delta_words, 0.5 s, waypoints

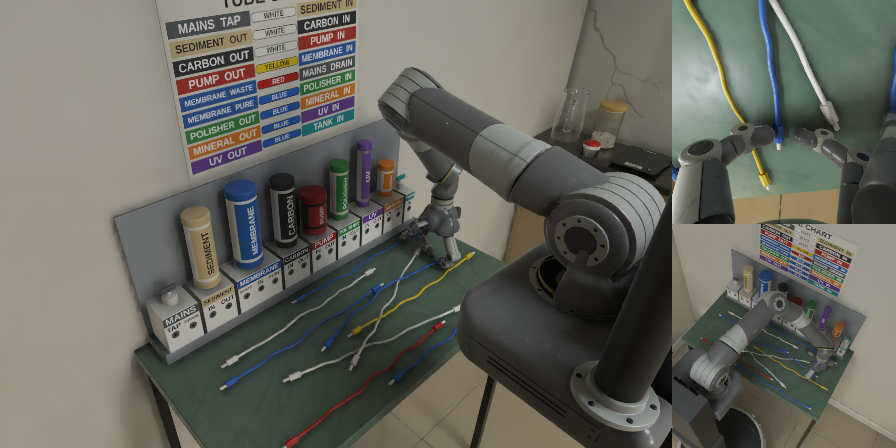R 284 844 1108, 2 100 -4, -45 4 89, 21, tips 0 -24 158, 30 125 157, 0 21 160, -30 125 157. Base. Camera 1715, 0 55 84, 100 0 0

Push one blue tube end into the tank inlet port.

R left 16 up 3 near 14 tipaway 2 tipleft 1 close 3t500501500i500499500m500499500r500499500 B500500500
